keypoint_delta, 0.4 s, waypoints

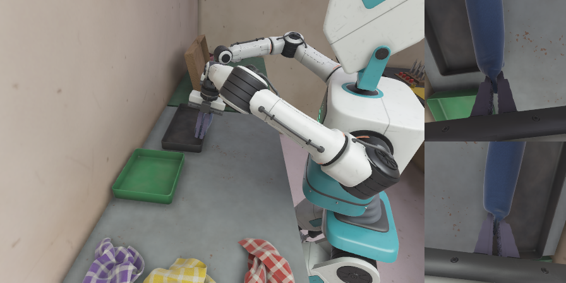R 7 529 982, -18 98 3, -97 -18 16, 8. L -27 528 778, -18 98 1, 97 18 -17, 8. Base. Camera 624, 2 58 81, 100 -4 0

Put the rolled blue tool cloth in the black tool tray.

R448513547471495505480492501 L461513545470495506480492502 B500500500
